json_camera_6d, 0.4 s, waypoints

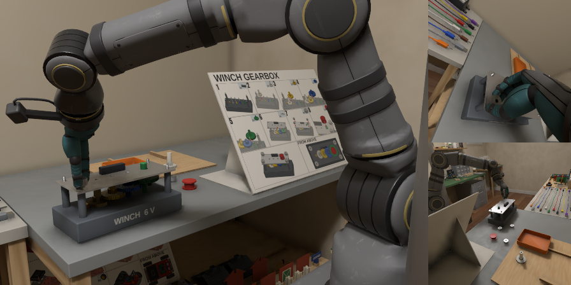R -218 60 632, 1 98 20, -27 -19 94, 15, tips 16 25 104, 20 53 105, 5 52 104. Base. Camera 290, -1 -98 -20
{"arm": {"position": [-0.218, 0.060, 0.632], "rotation": [-0.962, 0.067, -0.263, -0.271, -0.193, 0.943], "gripper": 0.015, "thumb": [0.016, 0.025, 0.104], "index": [0.020, 0.053, 0.105], "middle": [0.005, 0.052, 0.104]}, "base": [0.000, 0.000, 0.000]}

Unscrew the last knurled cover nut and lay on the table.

{"arm": {"position": [-0.219, 0.060, 0.632], "rotation": [-0.565, 0.173, -0.806, -0.825, -0.110, 0.555], "gripper": 0.001, "thumb": [0.011, 0.040, 0.099], "index": [0.019, 0.047, 0.103], "middle": [0.005, 0.050, 0.103]}, "base": [0.000, 0.000, 0.001]}
